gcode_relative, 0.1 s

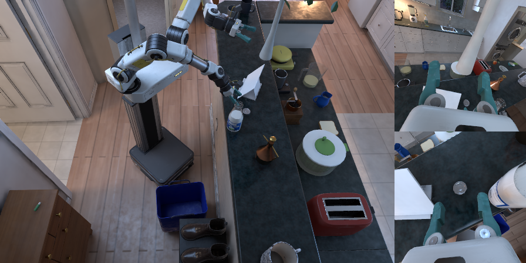R 520 163 1260, 62 29 -73, 48 -88 6, 62. L 443 286 1547, 91 37 -18, 38 -93 0, 72. Camera 975 -666 2340, -36 42 -83, 73 69 3

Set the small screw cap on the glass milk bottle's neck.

T1 G91 G1 X1.2 Y0.3 Z-3.1 A0.5 B0.0 C-0.5 S62.0
T2 G91 G1 X0.2 Y-0.4 Z-0.2 A0.1 B-0.3 C0.2 S72.0
